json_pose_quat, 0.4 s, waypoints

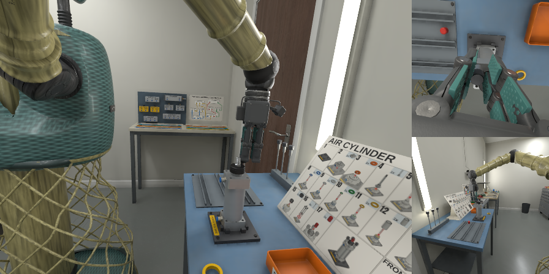R 678 -385 219, -1 0 -100, -24 -97 1, 20. Base. Camera 471 -862 376, 16 96 -22, 99 -15 6
{"arm": {"position": [0.678, -0.385, 0.219], "rotation": [0.003, 0.993, -0.120, -0.004], "gripper": 0.020}, "base": [0.000, 0.000, 0.000]}

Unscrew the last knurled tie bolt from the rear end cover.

{"arm": {"position": [0.675, -0.370, 0.219], "rotation": [0.000, 0.951, 0.308, -0.003], "gripper": 0.012}}
